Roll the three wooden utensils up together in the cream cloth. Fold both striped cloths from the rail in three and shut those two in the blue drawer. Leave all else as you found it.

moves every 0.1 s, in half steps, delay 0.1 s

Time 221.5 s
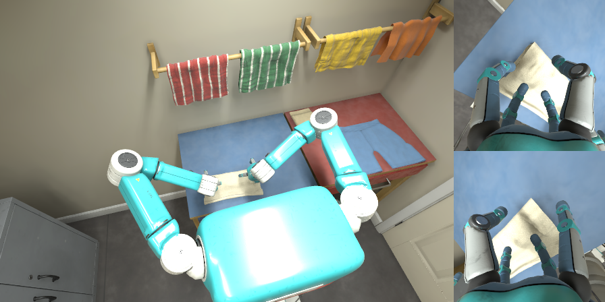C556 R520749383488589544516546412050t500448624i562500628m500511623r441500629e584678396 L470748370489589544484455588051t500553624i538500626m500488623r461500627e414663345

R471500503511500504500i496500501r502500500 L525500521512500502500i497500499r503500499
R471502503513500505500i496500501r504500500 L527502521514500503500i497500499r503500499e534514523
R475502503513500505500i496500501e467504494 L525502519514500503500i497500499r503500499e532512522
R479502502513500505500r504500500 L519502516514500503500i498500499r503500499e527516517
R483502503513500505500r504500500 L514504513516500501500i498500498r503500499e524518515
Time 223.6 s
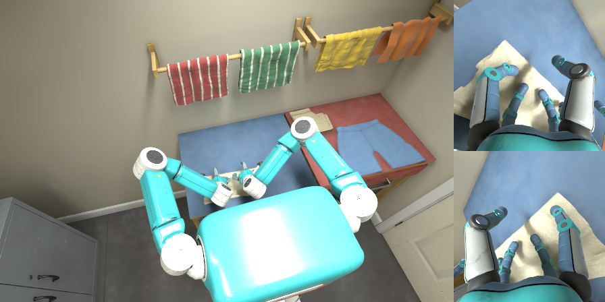C556 R510755386482572567510570429050t500448624i552500629m500511623r462500626e569685393 L479754380484571568487430570051t500553624i532500623m500488623r469500623e428676355

R500504498r503500499 L500504498504500503500
R500504498504500503500i498500500r503500499 L500502498504500503500
R500502498504500503500i496500500r503500499 L500502498504500501500
R501502496r502500498 L500502498504500501500
R500500498502500498500r502500498
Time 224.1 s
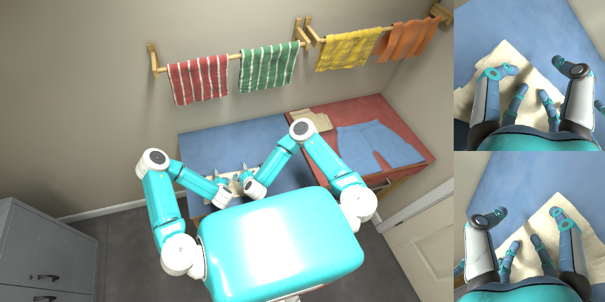C556 R510756386481569570509572432050t500448624i550500629m500511623r467500625e568687392 L479756380483569571488428568051t500553624i532500623m500488623r469500623e429678356

Ri498500499r501500499
Ri498500499
Ri497500499
Ri496500499
Ri496500499
Ri496500499
R500500498i496500499 L500500498
R500502498i496500499 L500502498
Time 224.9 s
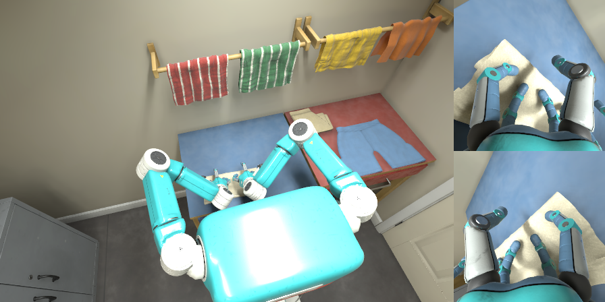C556 R510757386481568571510573432050t500448624i541500627m500511623r468500623e567687392 L479756380483568571488427567051t500553624i532500623m500488623r469500623e430679356

R500502498i496500499
Ri497500499
Ri497500499
Ri497500499
Ri497500499
R500500498i497500499m500501500 L500502498
R500502498i497500498 L500504498
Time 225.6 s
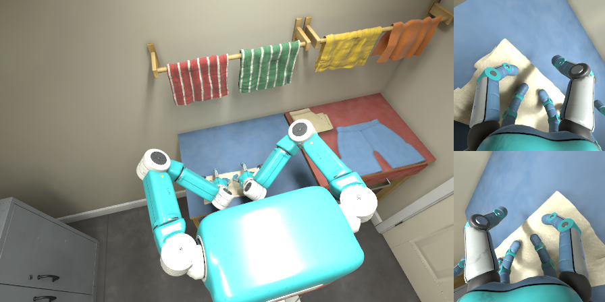C556 R510758386481568571510573432050t500448624i535500625m500511623r468500623e567688392 L479757380483568571488427567051t500553624i532500623m500488623r469500623e430680356

hold
R500500500
hold
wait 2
R502498502 L499498504
R501498506 L499498506
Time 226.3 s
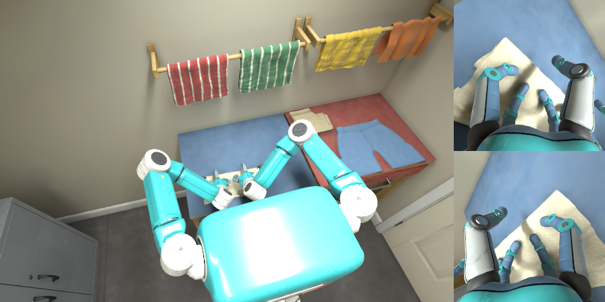C556 R510758386481568571510573432048t500448624i531500623m500509622r468500623e567688392 L479757380483568571488427567049t500553624i532500623m500490622r469500623e430680356

R498498510502500500500 L498498510502500500500e504496501
R497500514 L498498512e506494501
R497500516502500502500 L497500516502500500500
R497500516502500502500 L497500518502500500500
R497498518502500500500 L497498518502500500500
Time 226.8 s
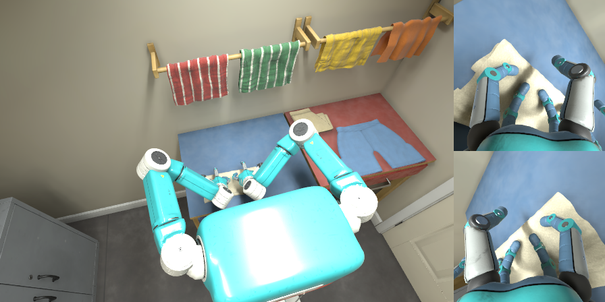C556 R509758389481567571509574433047t500448624i531500623m500508621r468500623e568688392 L478757382483567572488426566047t500553624i532500623m500492622r469500623e430679356

R497498518504500501500 L497498518504500501500
R497500518 L497500518
R497500518502500500500 L497500518
R497500518502500500500 L497500518502500500500
R497500518 L497500518
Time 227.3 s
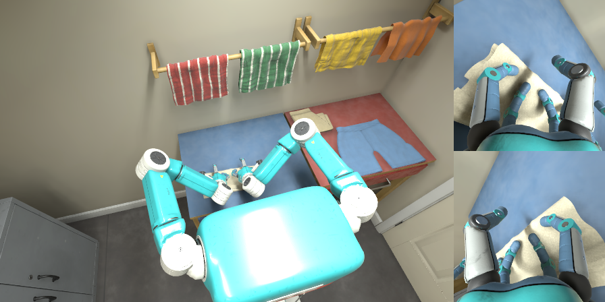C556 R508758393480566573509575434045t500448624i531500623m500507621r468500623e569687393 L477757387483566573489425565046t500553624i532500623m500494621r469500623e429679356

R497500516502500500500 L497500516502500500500
R497500516 L497500514502500500500
R499502514502500500500 L498500512
R500500510 L499500508502500500500
R499500504502500500500
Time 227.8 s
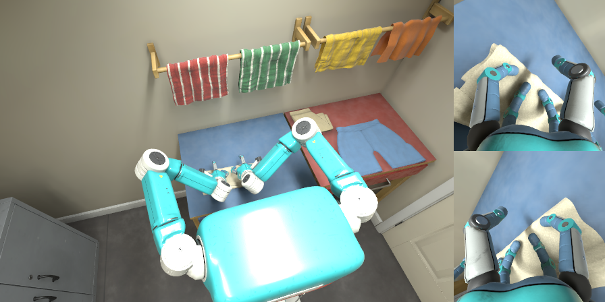C556 R508758397480565574508576436045t500448624i531500623m500507621r468500623e570687393 L477757391482565574489424564046t500553624i532500623m500494621r469500623e429679356

R500502502 L500500502
hold
Rm500506503
Rm500508504
Rm500510504
R499500504 L499500504
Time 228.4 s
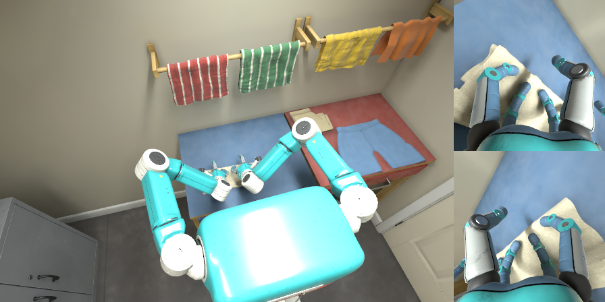C556 R507758398480564574508576436046t500448624i531500623m500507621r468500623e570687393 L477757392482564575489423563046t500553624i532500623m500494621r469500623e429679356

R499500508m500510504e496494499 L499500508
R497502514502500500500m500510504 L498500512502500500500e504494503
R497502516m500510504 L497500516504500501500
R498502520504500501500 L496500520
R498502524m500510504 L496498522502500500500m500492504
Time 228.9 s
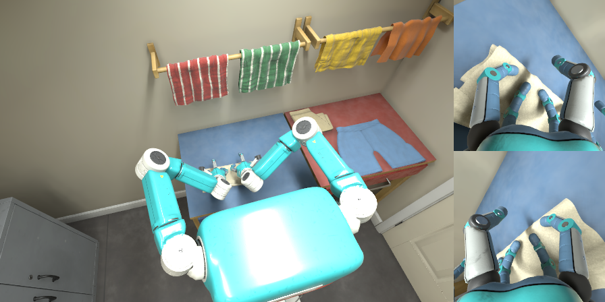C556 R507757400480564574508577437047t500448624i531500623m500508622r468500623e570686393 L476757394482563575489422562045t500553624i532500623m500494621r469500623e429678356

R496502524504500501500m500510504 L496498522504500501500m500493503
R496502524 L496500522m500494503
R498502522504500501500 L496502522502500500500m500495502
R498502522 L496500522504500501500m500493503
R498502524504500501500 L496500524m500491504
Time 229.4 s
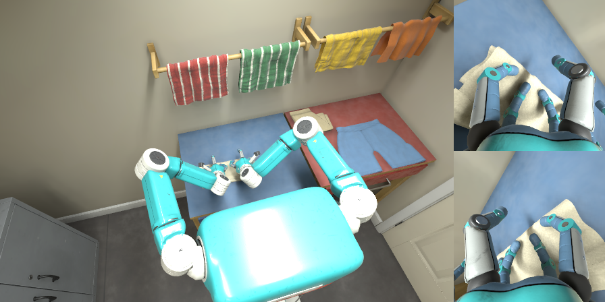C556 R506757406479561576508579439048t500448624i531500623m500509622r468500623e571686394 L475757400482561577490421560046t500553624i532500623m500493621r469500623e429678356

R496502524e496500497 L496500522m500492503
R496502522504500501500e494498497 L496500520502500500500m500491504
R497504518 L497502518504500501500
R499504514m500506502 L497502514m500493503
R500504512m500508502 L498502510m500491504
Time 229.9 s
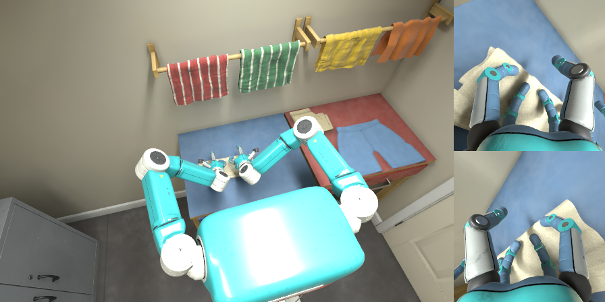C556 R505757411479559578507580441048t500448624i531500623m500510623r468500623e571685394 L474756405481559578490419558047t500553624i532500623m500492622r469500623e429678356

R500504508502500500500 L499502508m500490504
hold
R500502500m500510504
L500502500
hold
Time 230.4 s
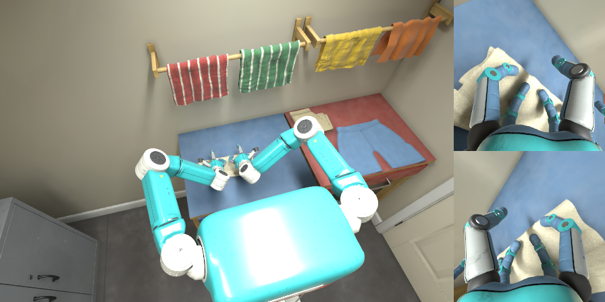C556 R505757412479559578507581441048t500448624i531500623m500509622r468500623e572685394 L474756406481559578490419558048t500553624i532500623m500492622r469500623e429678356

Rm500510504
hold
Li509500501
Li510500501
Li510500501
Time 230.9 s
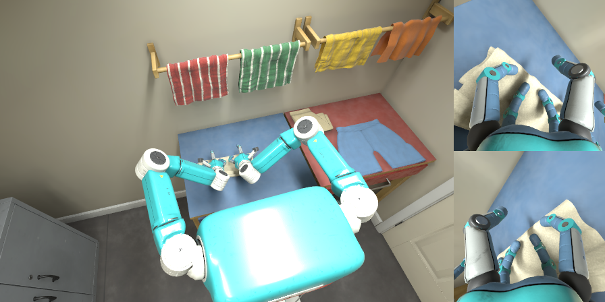C556 R505757412479559578507581441049t500448624i531500623m500510622r468500623e572685394 L474756406481559578490419558048t500553624i535500624m500492622r469500623e429678356

Li510500501
Rm500510504 Li510500500
Li510500500
Li510500499
Li510500499
